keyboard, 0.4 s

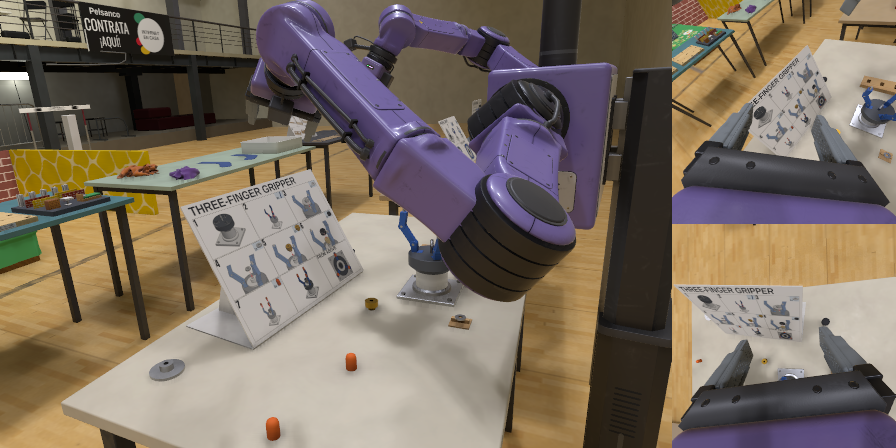R 38 55 1109, -50 86 5, 29 12 95, 94. L -91 47 756, -22 52 83, 93 36 3, 83. Base. Camera 1242, -2 28 96, 100 5 0

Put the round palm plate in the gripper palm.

L> a50 f75 s12 k12 q10 l4 x9
